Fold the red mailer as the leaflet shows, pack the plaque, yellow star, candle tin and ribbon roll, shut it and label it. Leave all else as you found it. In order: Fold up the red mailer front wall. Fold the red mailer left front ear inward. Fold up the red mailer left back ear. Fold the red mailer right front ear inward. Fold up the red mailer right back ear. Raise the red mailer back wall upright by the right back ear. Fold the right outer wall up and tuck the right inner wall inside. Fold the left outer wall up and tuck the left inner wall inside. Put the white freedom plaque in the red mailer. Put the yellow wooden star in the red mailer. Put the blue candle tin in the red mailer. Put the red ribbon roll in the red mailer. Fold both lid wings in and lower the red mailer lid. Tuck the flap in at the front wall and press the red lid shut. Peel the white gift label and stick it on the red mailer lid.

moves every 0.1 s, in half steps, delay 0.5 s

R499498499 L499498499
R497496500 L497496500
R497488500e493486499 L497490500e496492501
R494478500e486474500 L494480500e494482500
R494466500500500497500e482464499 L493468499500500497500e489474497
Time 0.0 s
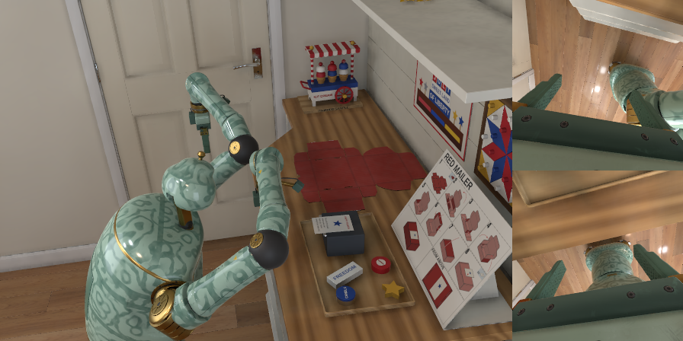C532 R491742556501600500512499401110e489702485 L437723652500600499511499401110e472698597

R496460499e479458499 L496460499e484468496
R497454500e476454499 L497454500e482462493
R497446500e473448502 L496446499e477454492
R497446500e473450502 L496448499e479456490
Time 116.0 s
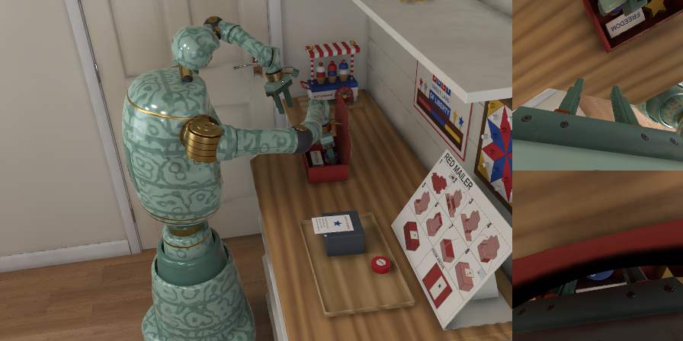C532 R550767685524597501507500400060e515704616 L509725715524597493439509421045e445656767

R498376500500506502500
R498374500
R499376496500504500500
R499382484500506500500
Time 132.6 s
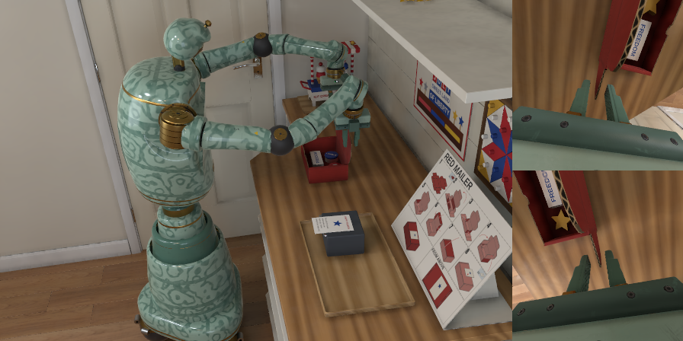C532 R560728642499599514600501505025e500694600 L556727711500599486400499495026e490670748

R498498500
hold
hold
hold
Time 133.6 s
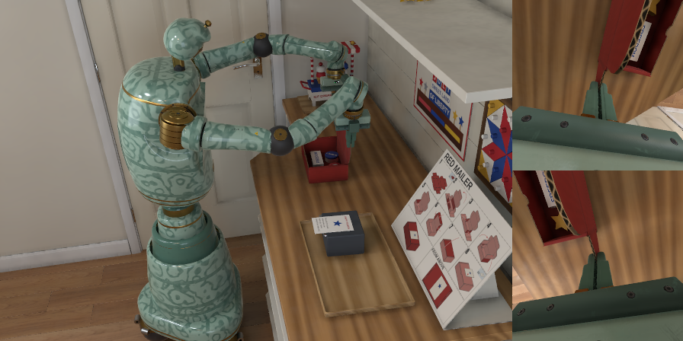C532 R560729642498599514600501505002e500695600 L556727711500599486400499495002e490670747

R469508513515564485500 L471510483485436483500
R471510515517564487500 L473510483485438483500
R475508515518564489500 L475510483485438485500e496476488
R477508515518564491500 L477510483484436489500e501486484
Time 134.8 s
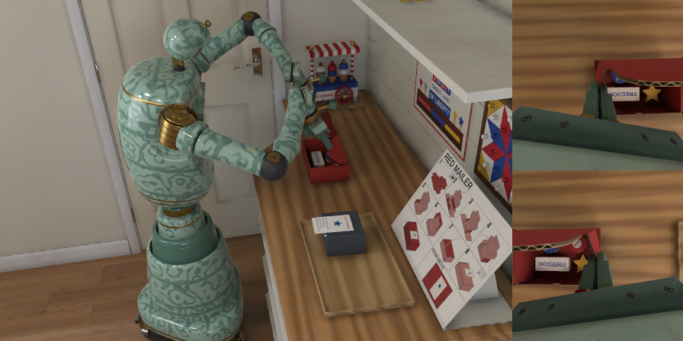C532 R543733649546589505522494403002e493705582 L540731702546589500488506401002e481652758

R484530493498498460500e469538485 L484534507508506462500e505612514
R492510498 L490506506509506486500e495548514
R498502500500500498500 L470480505508504500500e487522527
L450464506506502512500e482518539
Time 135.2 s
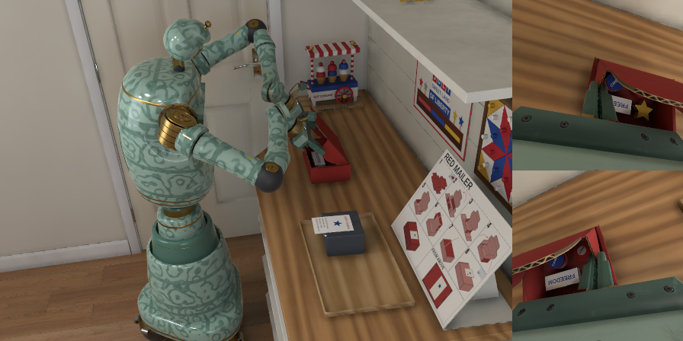C532 R537740652573568503499505400003e489715579 L535738699573568505511496401003e486662757

L461466520507504532500
L485474535512510554500
L502472538517518563500
L511462536521528563526
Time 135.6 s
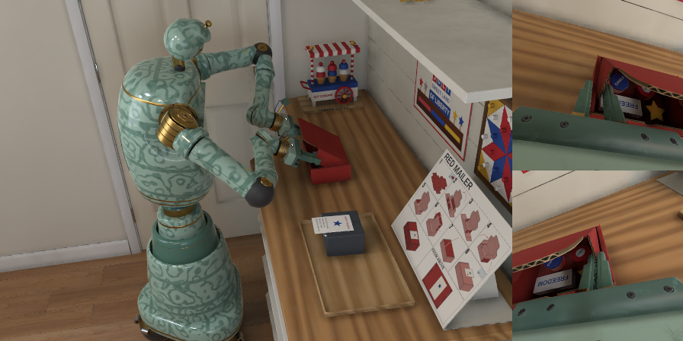C532 R534746651590544504502504400002e482724576 L532745700590544504505498400019e488684760

L525446529524544557500
L537434523528558551524
L540430510530568547500
L538434494530574545540
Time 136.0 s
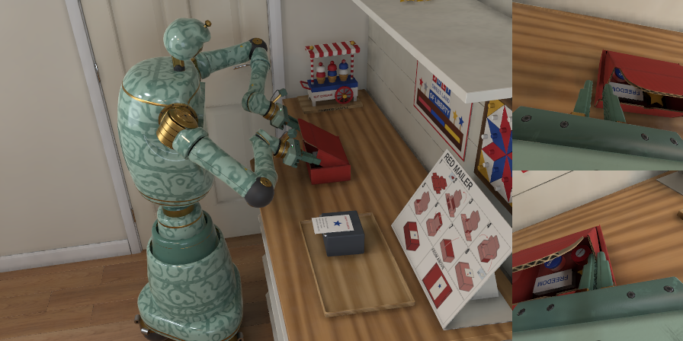C532 R534747651590544504502504400002e482724576 L524739704578562504501506400019e482678769

L526452455524582539540
L511476414517584533530
L502492390513584529500
L499496382511584528500
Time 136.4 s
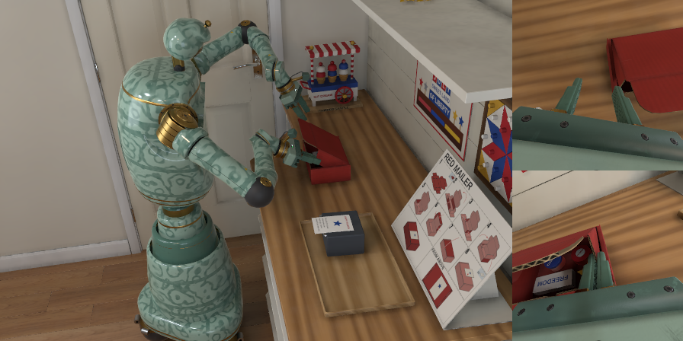C532 R534747651590544504502504400002e482724576 L529728711546589500466517408050e476664775

L498512406507566520500
L497530438504542512500
L499528474502520504500
L500512492
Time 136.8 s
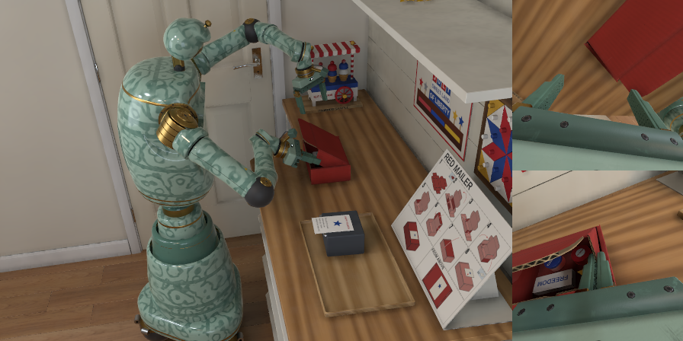C532 R534747651589544504502504400002e482724576 L535718702517598498417514446109e483661761

hold
L500500500500500500500
L500500502
hold
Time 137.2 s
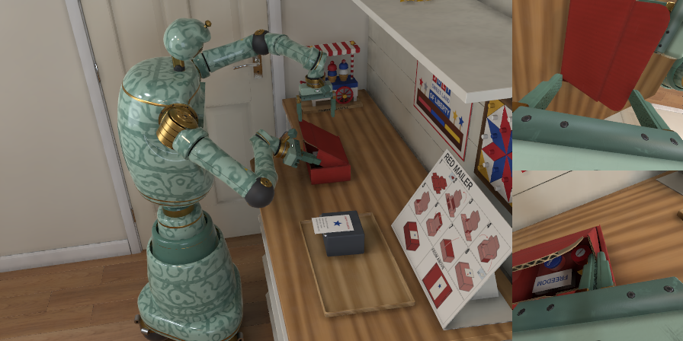C532 R534747651589544504502504400002e482724576 L535721682500600500400500492109e491666740

L506506496
R500498500500500498516 L512514488
R506498494498498500500 L512512488
R509496486492494500500
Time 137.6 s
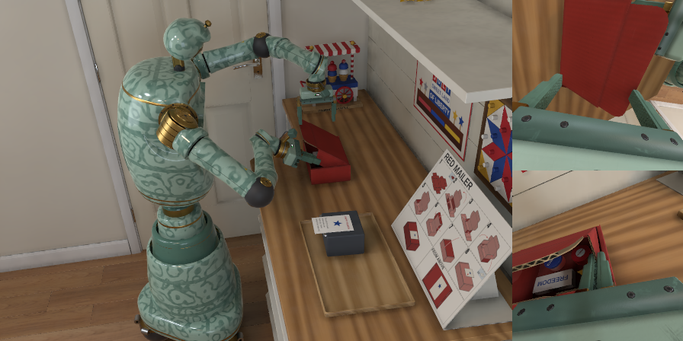C532 R534747651590544504502504400002e482724576 L535723681500600500400500495109e492667738

R485480483492494502500
R455464486494496506500 L498500500
R457464480491494526500e501482484
R483472469486490549500e515450475 L498502500
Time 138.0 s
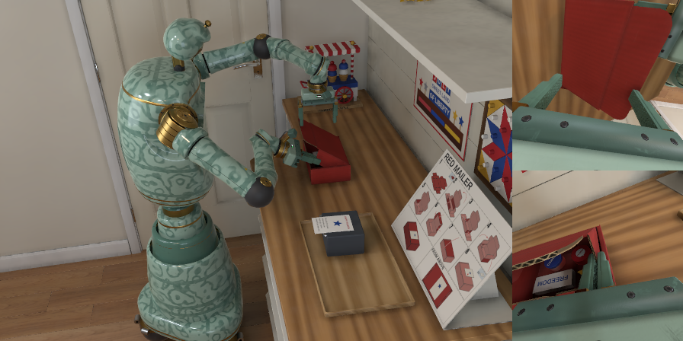C532 R534747651590544504502504400016e482724576 L537724680500600500400500495109e492669736

R506482462490488560500e517434469 L488524500
R522488459498490562540 L472554499
R546496460516494559540 L466572499
R571502465534498553540 L470576499
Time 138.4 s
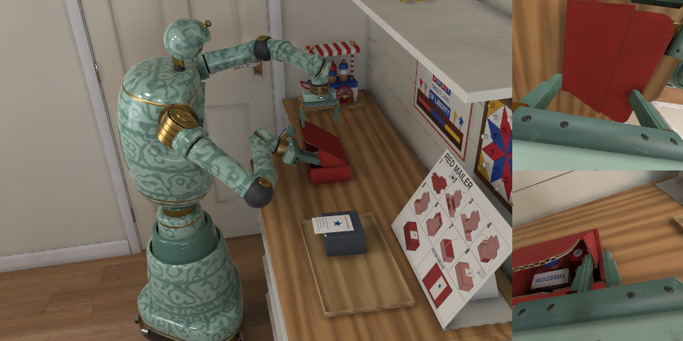C532 R531743648588547505506500400018e481722573 L537725679500600500400500495109e492669735

R587508468544502548517 L478576499500502498500
R593514474546504544519 L484572499500502494500
R594524502539498532500 L498562502503500472500
R593536534531492521500 L508546504504500452500
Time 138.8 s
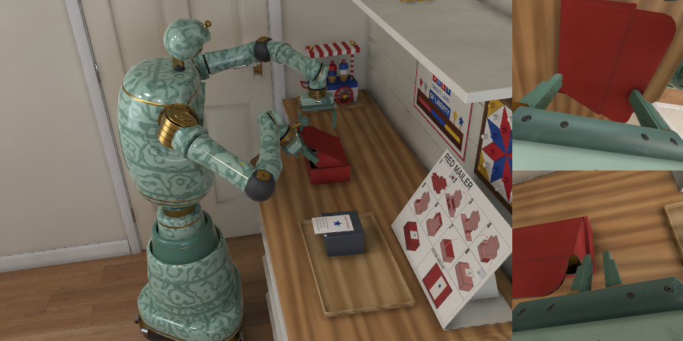C532 R531739640563578506514497401022e484710566 L534730679500600500400500495109e493672737

R587544561524488511500 L504506502499500480500
R579550577518486505500 L498466502497500526500
R552548592510490502500 L502430500498500538500
R518542605504494500500 L504410498499500522500
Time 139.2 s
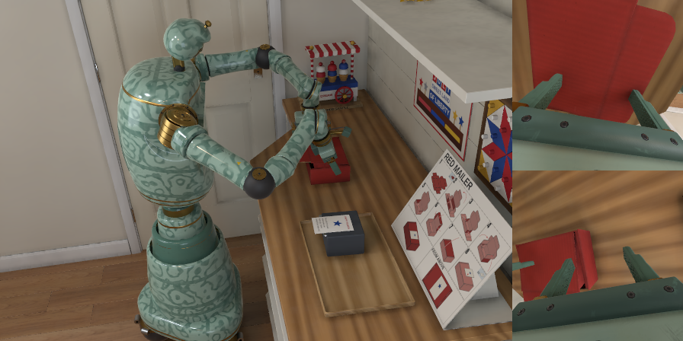C532 R548741633530590530509529405080e484708565 L530746679502600500400502495109e493680741

R490534606 L478424497500500498500
R478530603500500498500 L446454496501500482500
R471526577 L452480498501500484500
R470518543 L480492501
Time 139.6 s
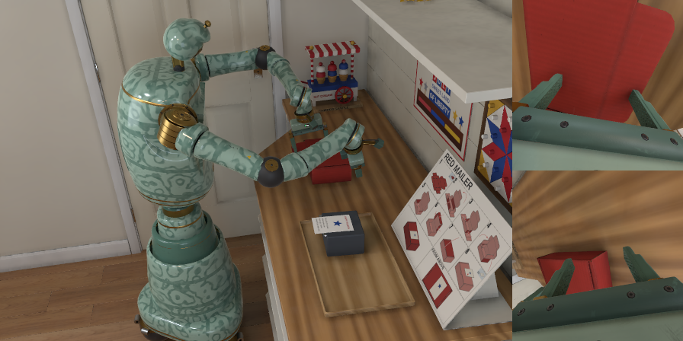C532 R567750644516585550512549413080e493710585 L530749679511599501401511495109e493681742

R479512517500500500500 L496500498
R490506504
R496500502
L498498502
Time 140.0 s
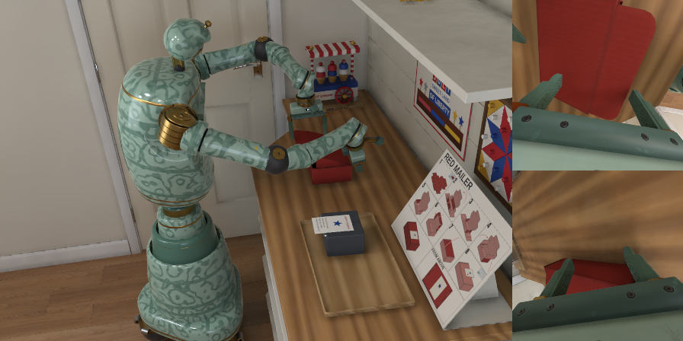C532 R567757666514584553514551415080e496712603 L525734678508600501400508495109e492671744

L500500502
L508518504498502512500
L520538505499504526500
L528540505499502522500
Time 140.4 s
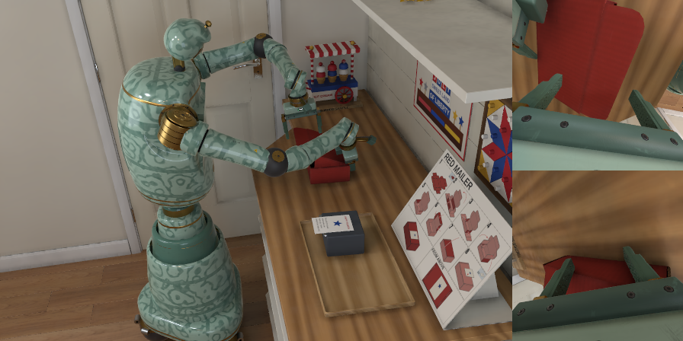C532 R563760672514584553514551415080e495715603 L523734678510599501401510495109e491670745

L534526503500500506500
L536520503499500486500
L542522502501500468477
L550524504502498454500
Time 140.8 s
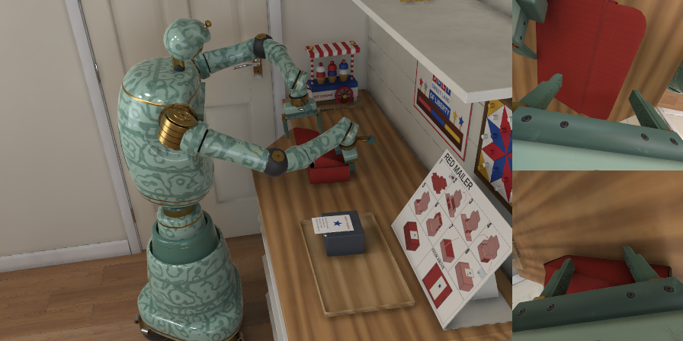C532 R563760672514584553514551415080e495715603 L524735679507600500400507495109e491671744

L550524504502498448477
L536524503501498470500e498506506
L512514502498500500490
L498510500499500516500
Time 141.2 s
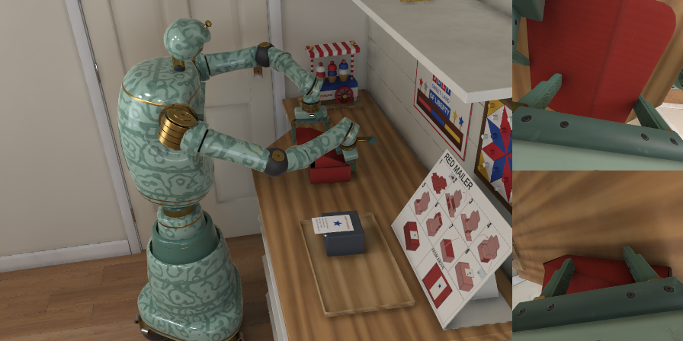C532 R564760671515584552514550415079e495715603 L530742679500600500400500497110e493678741

L492512500499500524500
L490514500499498528492
L488520500497498530500
L488520500497500530500
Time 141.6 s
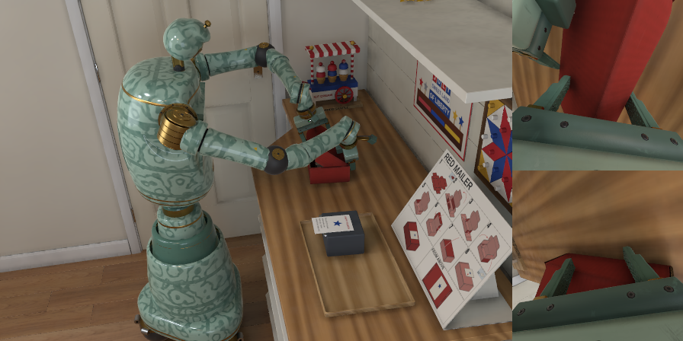C532 R563759672513584552513550415079e495714604 L538745680532595501405532497085e492679744

L490516500497500530511
L490514500497498530500
L488516500499498530512
L488514500499500526500
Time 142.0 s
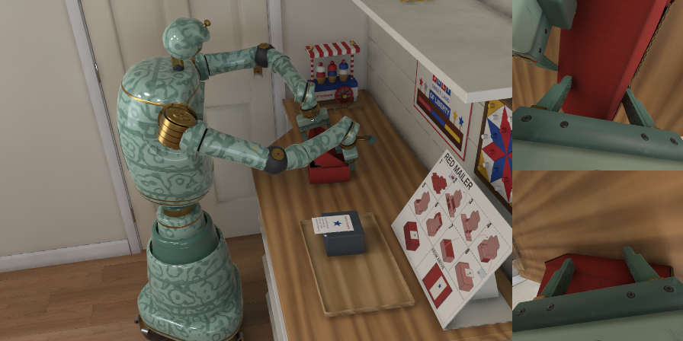C532 R563759672514584552513551415080e495714604 L538745680522597502403522497080e493679742

L490512500499500524500
L492510498499500516500
L492508498
L492506498500500504500
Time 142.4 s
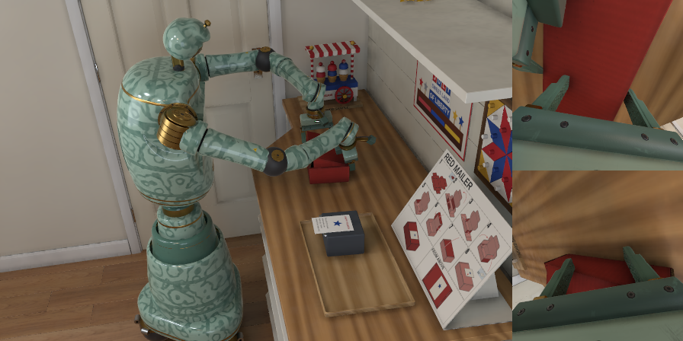C532 R563760672515584553514551415080e494715603 L536748680503600500400503497088e493682738

L494506500
hold
R500496498 L494502500
R511468480500502500500 L499466516496500502500
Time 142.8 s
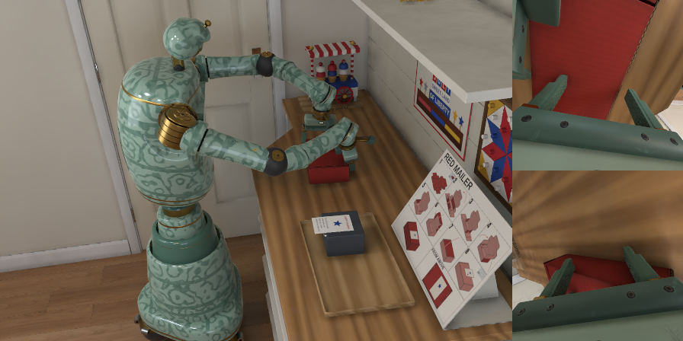C532 R563760672514584553514551415080e494715603 L535750680488599499401488497094e494685733

R524434455 L505420536490500498516
R521412435500502500500 L520398559476498493500
R507410426500500500500 L535404575463498487500
R485440417498482500500 L543414582457496486500
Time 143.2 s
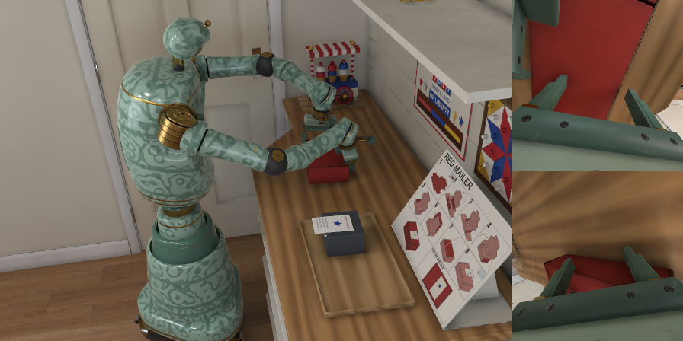C532 R563760672514584552514551415080e494715603 L535750680488599500401488497094e494685733

R462472407494458500500 L543418580457496484500
R448490398490444498500 L530444557472498489500
R444492398490440496500 L511476522488500494500
R444494396488440496500 L500496500
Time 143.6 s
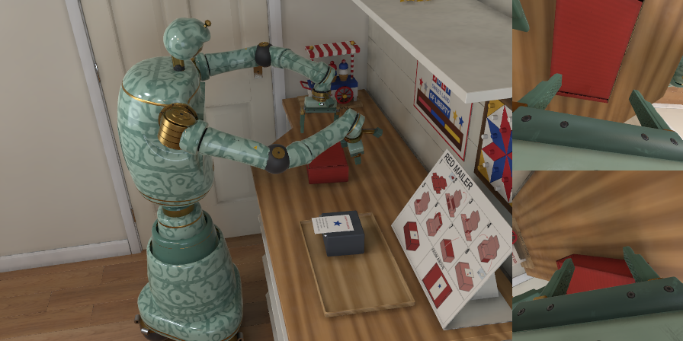C532 R567746661515584552513551415080e496709598 L538734689492599487400491497110e492679744

R446496396486442497510
R448496396484442495500
R448494394482442491500
R450494394479442487500
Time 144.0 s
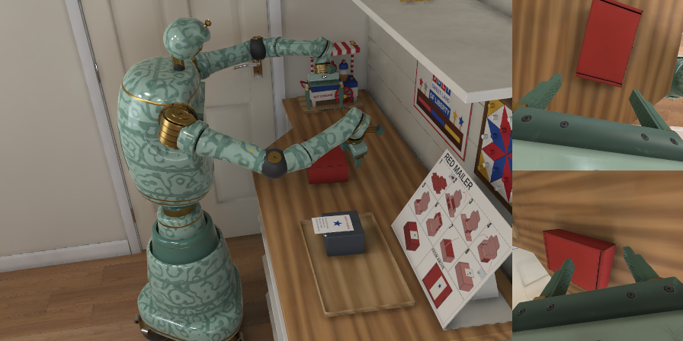C532 R559739641500586550539546420080e494706586 L545720703501593463400500497110e486678763

R452496392479442483500
R454496392479442481500
R454496392481446479500
R456494394481452475500
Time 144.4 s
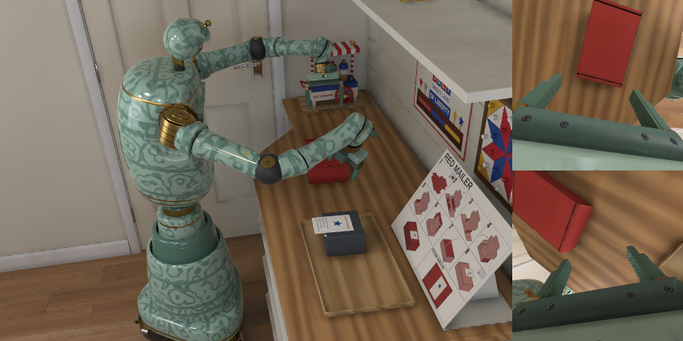C532 R548738619485591538571537440090e491703574 L545720703502593462400500497110e485679764

R458494394483460471500
R460494394483468469500e411518434
R462492395485476467500e405514440 Le500492500
R469492417487484473500e416504451
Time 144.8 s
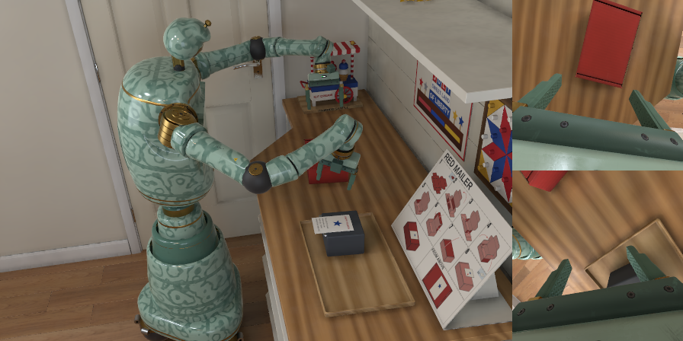C532 R539737596486597518594519470090e483701561 L545720703501593462400500497110e485679764

R478492441491488480500
R489496468496494490500
R496498488498498496500
hold
